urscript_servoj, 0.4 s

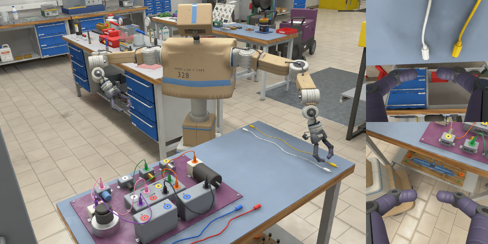R joints 82 78 -71 109 -65 30 150, 378 -308 206, 19 66 -72, 95 -31 -4, 27, tips 0 -22 130, 0 21 130. L joints 79 71 -97 66 -50 -17 42, 435 689 45, 33 38 -87, -76 65 0, 26, tips 0 22 130, 0 -21 131. Torso joints 496. Base. Camera 1839 405 906, -86 -24 -44, -25 97 -4
servoj([1.4391, 1.3604, -1.2455, 1.9009, -1.1292, 0.5158, 2.6148]) # right
rq_move(201) # right
set_thumb([0.000, -0.022, 0.130]) # right
set_index([0.000, 0.021, 0.130]) # right
servoj([1.3864, 1.2354, -1.6909, 1.1433, -0.8702, -0.2983, 0.7396]) # left
rq_move(202) # left
set_thumb([0.000, 0.022, 0.130]) # left
set_index([0.000, -0.021, 0.131]) # left
set_torso([0.496])
set_base([0.000, 0.000, 0.0000])

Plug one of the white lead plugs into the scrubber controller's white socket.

set_index([0.000, 0.022, 0.130]) # right
servoj([1.2966, 1.1361, -1.7066, 0.9695, -0.7706, -0.2337, 0.7094]) # left
set_index([0.000, -0.022, 0.131]) # left
